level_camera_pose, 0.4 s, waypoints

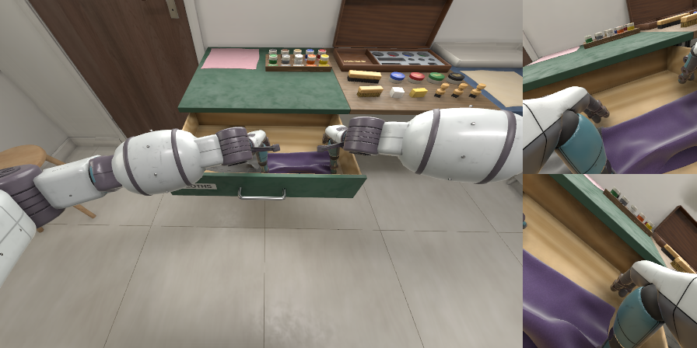R 258 525 505, 12 99 11, 1 -11 99, 119, tips 21 -14 152, 30 130 153, 6 130 154. L 17 526 483, 30 95 10, 2 10 -100, 118, tips 21 9 152, 30 -129 154, 5 -130 154. Base. Camera 1224, 0 79 62, 100 0 0
R565631376512599511501489599119t500500500i500500500m500500500 L504632371530595510502510400118t500500500i500500500m500500500 B500500500

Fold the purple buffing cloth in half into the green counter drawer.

R565632377512599511501488599119t501501501m500499500 L503632372530595511501511401118t497499500i500499500
